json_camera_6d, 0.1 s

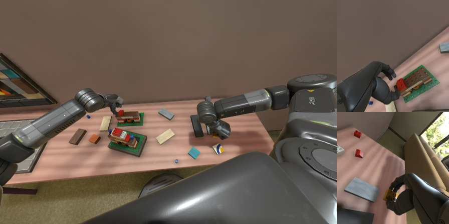R 255 115 640, -1 58 81, 99 11 -7, 26, tips 15 26 124, 24 67 125, 7 68 125, -10 42 56, -22 41 51. L -281 -14 667, 0 58 81, 3 81 -58, 37, tips 15 -20 124, 23 -72 126, 6 -72 126, -10 -42 58, -22 -41 53. Base. Head -20 54. Camera 663, 0 -59 -81
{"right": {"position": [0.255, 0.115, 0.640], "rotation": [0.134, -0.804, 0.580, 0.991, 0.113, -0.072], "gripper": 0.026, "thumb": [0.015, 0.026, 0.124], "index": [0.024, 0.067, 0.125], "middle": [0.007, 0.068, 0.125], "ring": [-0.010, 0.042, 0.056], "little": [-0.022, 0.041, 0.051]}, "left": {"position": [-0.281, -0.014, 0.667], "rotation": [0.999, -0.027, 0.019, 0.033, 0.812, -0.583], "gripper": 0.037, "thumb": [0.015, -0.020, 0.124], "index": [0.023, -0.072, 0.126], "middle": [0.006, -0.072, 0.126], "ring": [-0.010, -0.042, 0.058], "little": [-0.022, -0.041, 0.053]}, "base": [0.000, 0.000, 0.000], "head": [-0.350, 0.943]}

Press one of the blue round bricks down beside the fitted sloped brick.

{"right": {"position": [0.205, 0.098, 0.638], "rotation": [-0.040, -0.809, 0.586, 0.999, -0.028, 0.030], "gripper": 0.012, "thumb": [0.017, 0.046, 0.117], "index": [0.023, 0.056, 0.122], "middle": [0.006, 0.058, 0.121], "ring": [-0.010, 0.042, 0.056], "little": [-0.022, 0.041, 0.051]}, "left": {"position": [-0.312, -0.025, 0.661], "rotation": [0.997, -0.062, 0.044, 0.076, 0.809, -0.582], "gripper": 0.027, "thumb": [0.015, -0.025, 0.124], "index": [0.023, -0.068, 0.125], "middle": [0.006, -0.068, 0.125], "ring": [-0.010, -0.041, 0.066], "little": [-0.021, -0.039, 0.059]}, "base": [0.000, 0.000, 0.000], "head": [-0.350, 0.943]}
